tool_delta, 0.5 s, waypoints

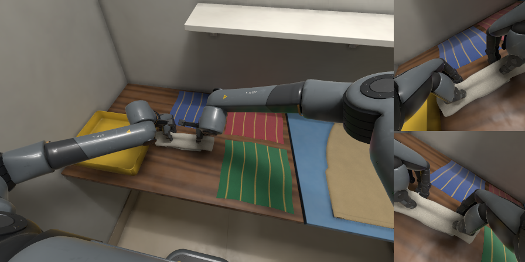R 9 579 444, -20 98 -6, 18 10 98, 9, tips 17 30 123, 24 55 125, 6 57 124, -13 42 61. L -105 582 458, 19 97 -14, -16 -11 -98, 10, tips 17 -31 124, 24 -57 126, 6 -57 124, -13 -41 61. Base. Head 11 50. Camera 628, 0 77 64, 100 0 0

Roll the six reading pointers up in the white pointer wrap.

R499504506495500500492t501503499i500498499m500500500r500500499 L499496505506500501490t501495499i500504499m500502499r500500499 B500500500
